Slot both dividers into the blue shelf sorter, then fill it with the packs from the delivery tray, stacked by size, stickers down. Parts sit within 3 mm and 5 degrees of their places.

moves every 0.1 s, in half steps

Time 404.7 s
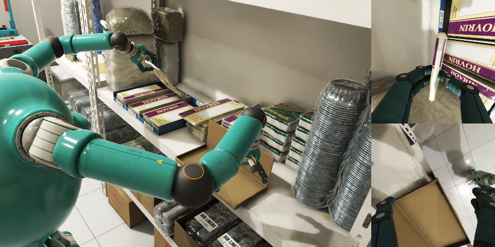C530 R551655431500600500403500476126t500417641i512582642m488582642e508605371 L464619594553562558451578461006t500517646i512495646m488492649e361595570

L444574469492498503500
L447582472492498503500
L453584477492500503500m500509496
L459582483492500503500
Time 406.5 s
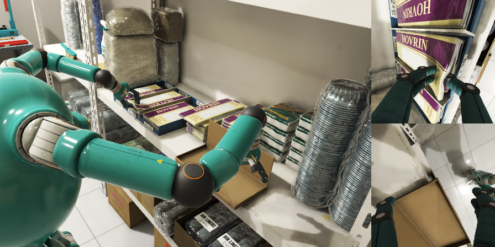C530 R551655431500600500403500476126t500417641i512582642m488582642e508604371 L445663586550571550449571451006t500520647i512499644m488495647e343608569

hold
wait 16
L500500503
L502500507
L503502511
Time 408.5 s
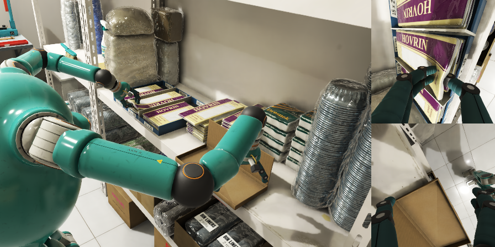C530 R551655431500600500403500476126t500417641i512582642m488582642e508604371 L445663587550571550449571451006t500520647i512499644m488495647e343608569

L503502511
L503500511
L503500508
hold
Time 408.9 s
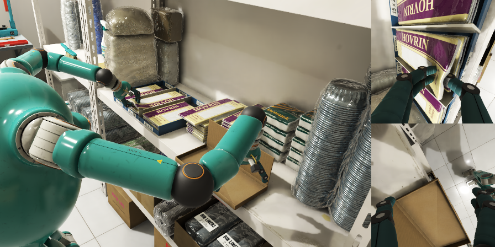C530 R551655431500600500403500476126t500417641i512582642m488582642e508604371 L446663588550571550449571451005t500519647i512499644m488495647e343608569

L502502504
hold
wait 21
L503500503
hold
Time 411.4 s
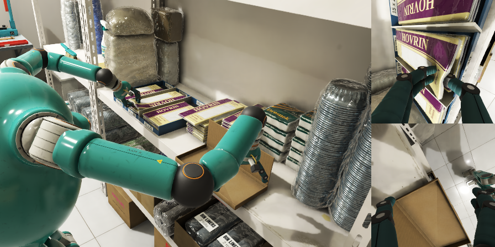C530 R551655431500600500403500476126t500417641i512582642m488582642e508604371 L446663589550571550449571451005t500519647i512499644m488495647e344608569

Li500501501
Lt500492497i500496502m500501499
L501502501t500498498i500486503m500491500
Lt500503498i500480502m500485499
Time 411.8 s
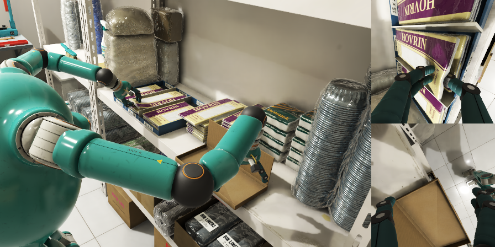C530 R551655431500600500403500476126t500417641i512582642m488582642e508604371 L446663589550571550449571451011t500519647i512492646m488490647e344608569

Lt500504498i500481501m500485499
Lt500504499i500489500m500487500
Lm500493500
Li500499500m500499500
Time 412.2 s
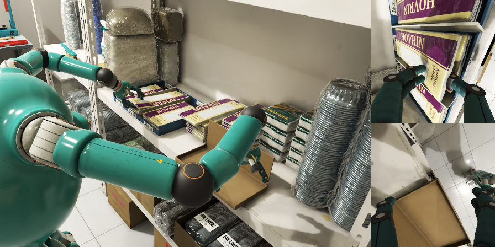C530 R551655431500600500403500476126t500417641i512582642m488582642e508604371 L446663589550571550449570451030t500525645i512478646m488477646e344608569

Lm500501500
L500498500
hold
L500498500
L499498499t500499499
L499496499
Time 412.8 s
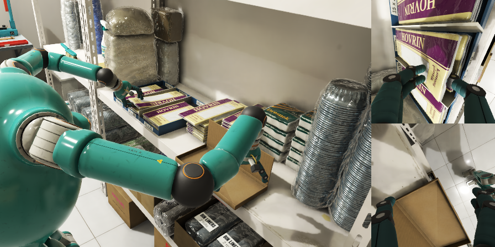C530 R551655431500600500403500476126t500417641i512582642m488582642e508604371 L446662589550571550449570451030t500524645i512478646m488477646e344608569

L500496500t500498500
hold
L493498493
L455498463
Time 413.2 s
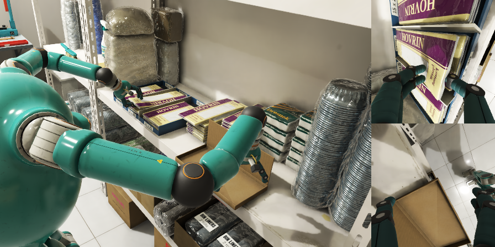C530 R551655431500600500403500476126t500417641i512582642m488582642e508604371 L445662588550571550449570451029t500523645i512478646m488477646e343607569

L421498438
L436496451
hold
hold
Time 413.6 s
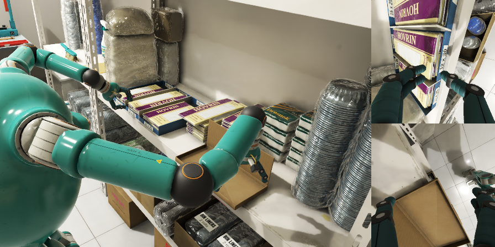C530 R551655431500600500403500476126t500417641i512582642m488582642e508604371 L434661580550571550449571451028t500523645i512478646m488477646e334603567

hold
L500500500
L499500499
hold
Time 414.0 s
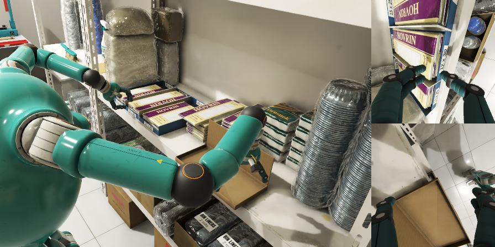C530 R551655431500600500403500476126t500417641i512582642m488582642e508604371 L434661580550571550449570451028t500523645i512478646m488477646e334603567

hold
hold
hold
hold
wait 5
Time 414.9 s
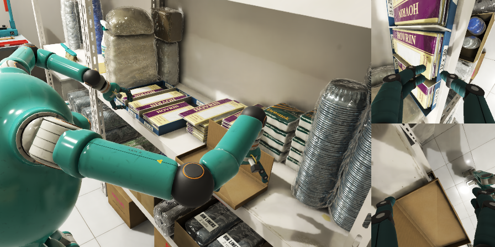C530 R551655431500600500403500476126t500417641i512582642m488582642e508604371 L434661580550571550449570450028t500523645i512478646m488477646e334603567

hold
hold
hold
hold
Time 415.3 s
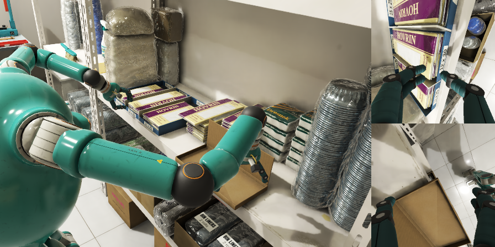C530 R551655431500600500403500476126t500417641i512582642m488582642e508604371 L434661580550571550449570451028t500523645i512478646m488477646e334603567

hold
hold
hold
hold
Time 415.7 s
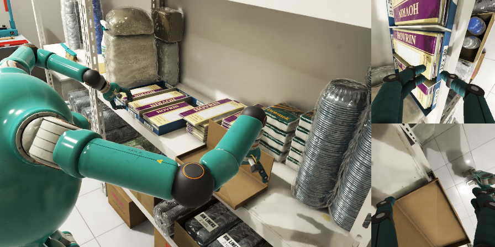C530 R551655431500600500403500476126t500417641i512582642m488582642e508604371 L434661580550571550449570451028t500523645i512478646m488477646e334603567

hold
hold
hold
hold
hold
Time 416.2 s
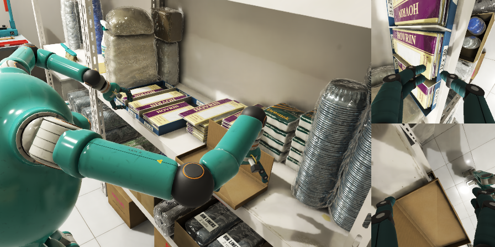C530 R551655431500600500403500476126t500417641i512582642m488582642e508604371 L434661580550571550449570451028t500523645i512478646m488477646e334603567

hold
hold
hold
hold
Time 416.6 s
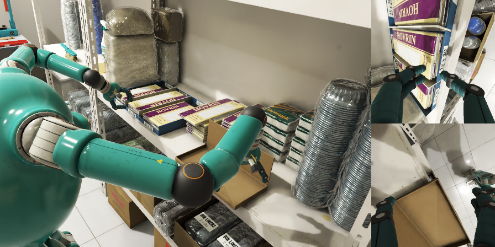C530 R551655431500600500403500476126t500417641i512582642m488582642e508604371 L434661580550571550449570451028t500523645i512478646m488477646e334603567

hold
L500498500499500501500t500504500i500496500m500497500
L501496501496502504500t500513500i500488500m500488500
L504492504493502507500t500520500i500480500m500480500
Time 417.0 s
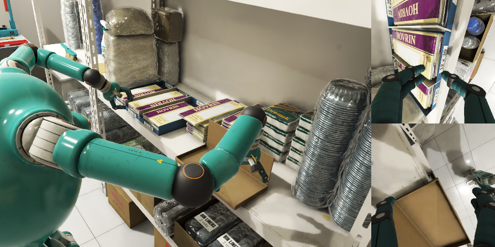C530 R551655431500600500403500476126t500417641i512582642m488582642e508604371 L434661580549572548448569450036t500527645i512474646m488474646e335603567

L506488506490502510500t500521500i500479500m500479500
L507486507488504513500
L509486505485504516500
L510490504485504519500e527486506
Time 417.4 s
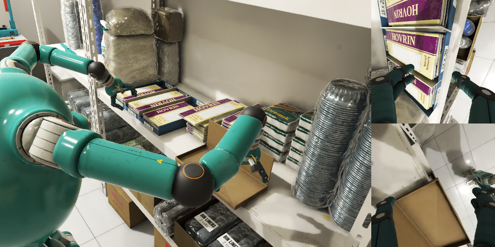C530 R551655431500600500403500476126t500417641i512582642m488582642e508604371 L436659581543581541441559445076t500547646i512454647m488454646e338600568

L511494503485504519500
L516500501482504519500
L517506500481504520500
L520506499481506520500
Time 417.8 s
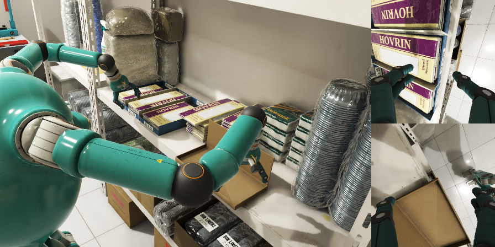C530 R551655431500600500403500476126t500417641i512582642m488582642e508604371 L438659581532590529432543441077t500548645i512453646m488454646e346600570

L520506499482506519500
L520508502485504519500
L520512502486504517500
L518516504489504512500
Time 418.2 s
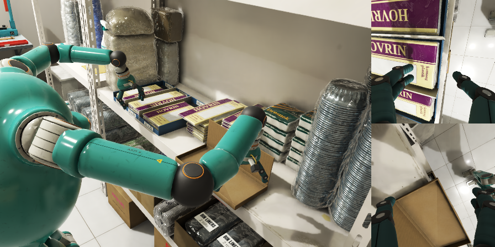C530 R551655431500600500403500476126t500417641i512582642m488582642e508604371 L442661581519597516425525439077t500548645i512453646m488453646e357602570

L514516505494502506500
L510514507497500503500
L506510506
hold
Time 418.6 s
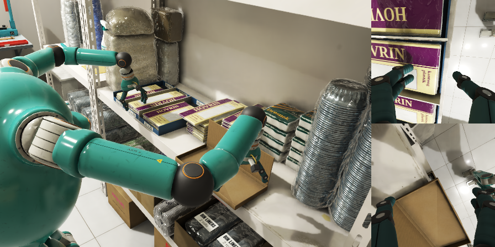C530 R551655431500600500403500476126t500417641i512582642m488582642e508604371 L445664582516598512423520439077t500548645i512453646m488453646e361604570

hold
hold
hold
hold
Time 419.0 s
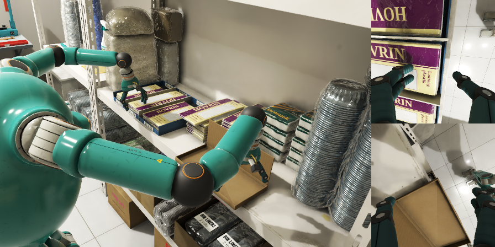C530 R551655431500600500403500476126t500417641i512582642m488582642e508604371 L445664582516598513423521439077t500548645i512453646m488453646e361604570

hold
hold
hold
hold
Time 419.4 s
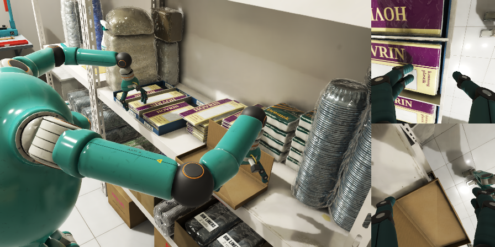C530 R551655431500600500403500476126t500417641i512582642m488582642e508604371 L445664582517598513423521439077t500548645i512453646m488453646e361604570

hold
hold
hold
hold
hold
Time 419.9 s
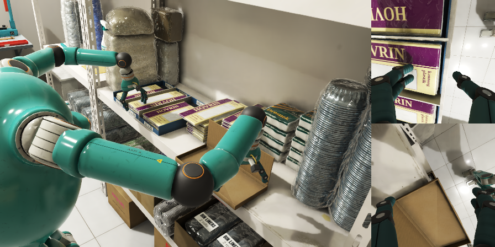C530 R551655431500600500403500476126t500417641i512582642m488582642e508604371 L445664582517598513424521439077t500548645i512453646m488453646e361604570

hold
hold
hold
hold
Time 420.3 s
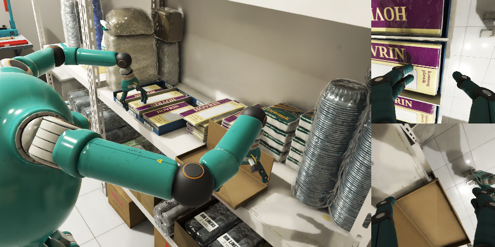C530 R551655431500600500403500476126t500417641i512582642m488582642e508604371 L445664582517598513424521439077t500548645i512453646m488453646e361604570

hold
hold
hold
hold
hold
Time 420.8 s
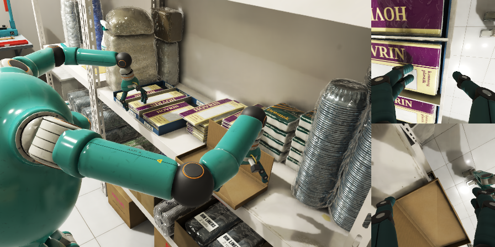C530 R551655431500600500403500476126t500417641i512582642m488582642e508604371 L445664582517598513424521439077t500548645i512453646m488453646e361604570

hold
hold
hold
hold
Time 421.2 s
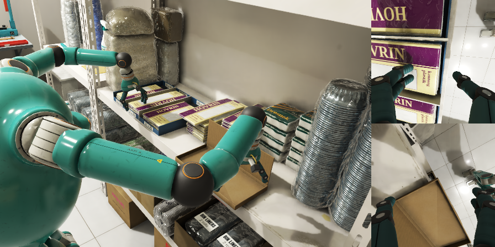C530 R551655431500600500403500476126t500417641i512582642m488582642e508604371 L445664582517598513424521439077t500548645i512453646m488453646e361604570

hold
L500506500
L500514500
L500516500
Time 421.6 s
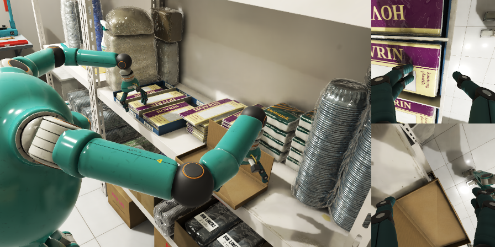C530 R551655431500600500403500476126t500417641i512582642m488582642e508604371 L445666582517598513423521439077t500548645i512453646m488453646e361605570

hold
L500504500
hold
L499504501
L497504503
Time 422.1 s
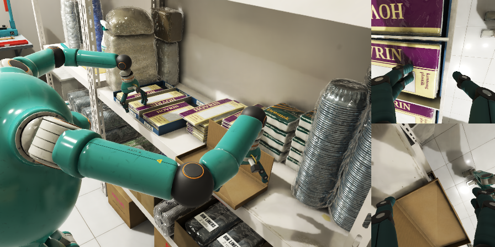C530 R551655431500600500403500476126t500417641i512582642m488582642e508604371 L445666582517598513424521439077t500548645i512453646m488453646e361605570

L496504504m500499501
L494504506
L494504506m500500501
L494504506
